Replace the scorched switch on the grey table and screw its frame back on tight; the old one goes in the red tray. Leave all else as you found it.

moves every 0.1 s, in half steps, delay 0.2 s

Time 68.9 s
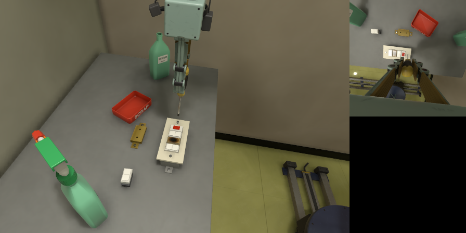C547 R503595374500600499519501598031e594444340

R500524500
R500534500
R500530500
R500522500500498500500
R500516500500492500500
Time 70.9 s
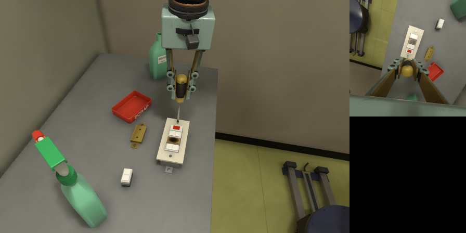C547 R504602373501600500401501484031e592448339

R504504500502418500500
R502504502500418498500
R502504504500418498500
R502504502500418500500
R502504502502418500500
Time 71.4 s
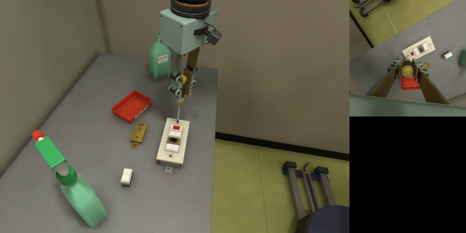C547 R505602373500600500441500420031e593447340

R500504502502418500500
R500504504500418498500
R500504504500418500500
R500504502500420500500
R500504502500418500500
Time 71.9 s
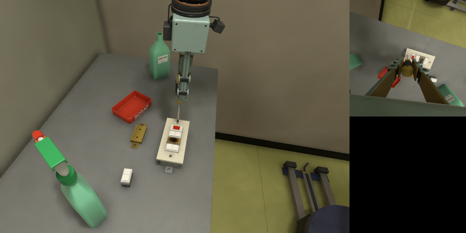C547 R505602374500600500513500401031e593446340

R498502502500418500500
R498502502500418500500
R498502502500418500500
R498502502500420500500
R498502502500422500500
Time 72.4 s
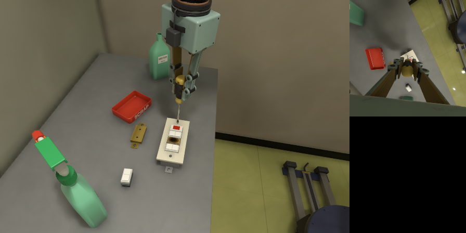C547 R504602375499600500579501438031e593447341

R498502502500434500500
R498502502500454500500
R500502500500476500500
hold
hold
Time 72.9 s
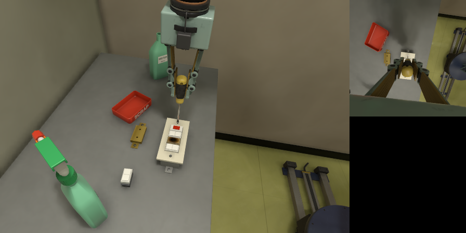C547 R504602375499600499599501485031e593447341

hold
R498502502500486500500
R498502500500468500500
R498502500500448500500
R498502500500432500500
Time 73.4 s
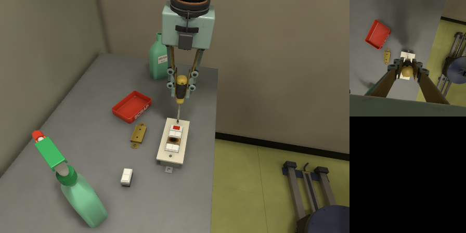C547 R504602375499600499600501497031e593447341

R498502500500426500500
R498502500500426500500
R498502498500424500500
R498502498500428500500
R498502498500442500500
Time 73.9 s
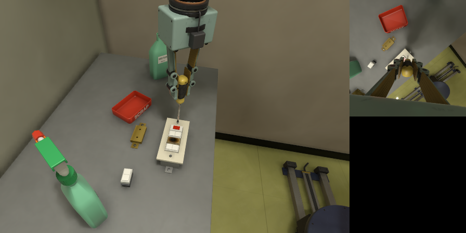C547 R503602375500600499579501561031e592448341

R498502498500458500500
R500502500500478500500
R500502500
hold
hold
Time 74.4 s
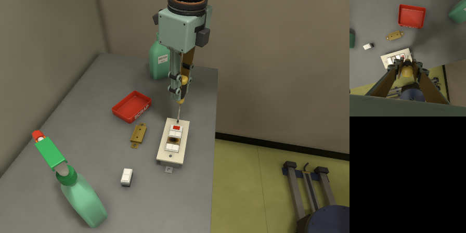C547 R503602374500600499555501583031e592448341

R500496500
R500488500500506500500
R500480500500522500500
R500478502500542500500
R502480502500562500500
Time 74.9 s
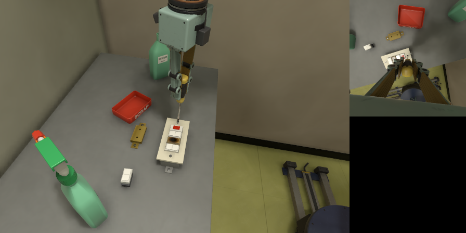C547 R503600374500600499561501579031e593447340

R502480502500574500500
R502482502500578500500
R502484498500580498500
R501490490500580498500
R499494482500578500500
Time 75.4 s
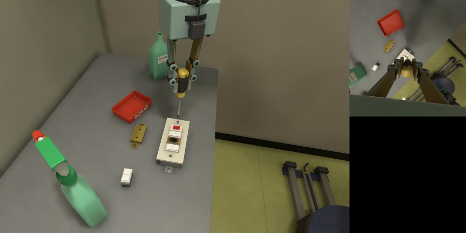C547 R504596375499600499597501523031e595444340

R499498476500576500500
R500498472500576500500
R498500470500576500500
R498500470500578500500
R498498470498578500500
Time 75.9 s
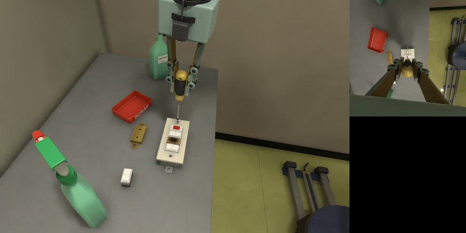C547 R503595368499600500588501452031e595442336

R498498468498576500500
R498500468498576500500
R498500468500576500500
R496500470500576500500
R496498470498576500500
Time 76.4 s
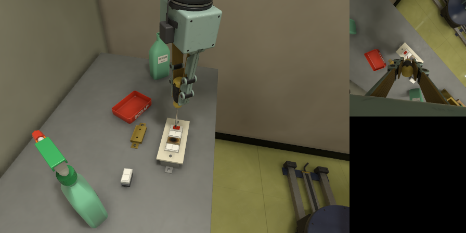C547 R503595360499600501534501406031e594440331

R494500470498576498500
R496500470498576500500
R494500470500578500500
R496500470500578500500
R494500468500576500500
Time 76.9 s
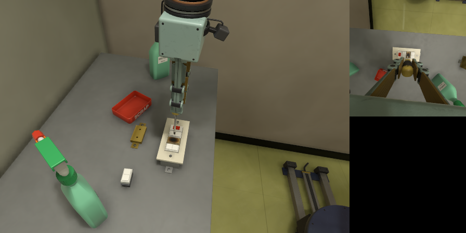C547 R501595352500600501462501407031e593440326

R494500470500576500500
R494498470500576500500
R492500471498578500500
R492500470498578500500
R492500471498578500500
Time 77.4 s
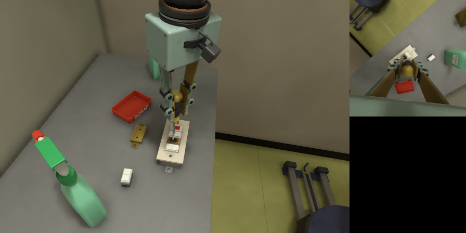C547 R499595343500600501410501456031e592440321

R493500474500578500500
R493500480500578500500
R495500486500580500500
R496498494500582500500
R498500500500582502500
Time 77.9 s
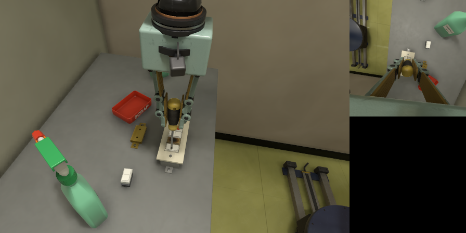C547 R498595337501600500404501529031e590441318

R498500502500582502500
R498498504500580500500
R498498502500582500500
R498500502500582500500
R500500502500580500500
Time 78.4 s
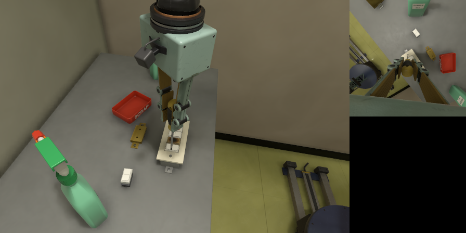C547 R497595337501600500452501588031e590441318

R500500504500566500500
R500500502500546500500
R500498502500524500500
hold
hold
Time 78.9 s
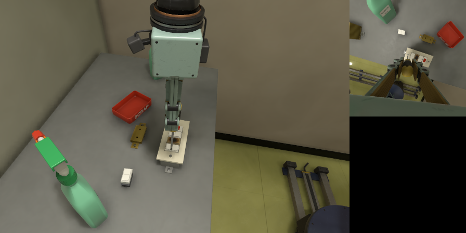C547 R497595338501600499502501600031e590441319

R500500500500500500500
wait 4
R498510500
R498522500
R498534500
R500534500500502502500
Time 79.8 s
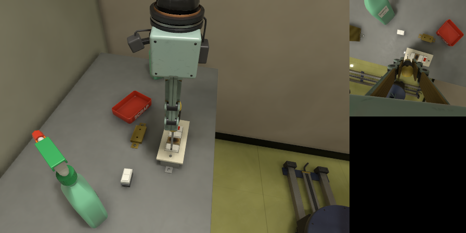C547 R497596338501600499503501600031e589443319

R500526500
R502516500
R500508500
R500506500
hold
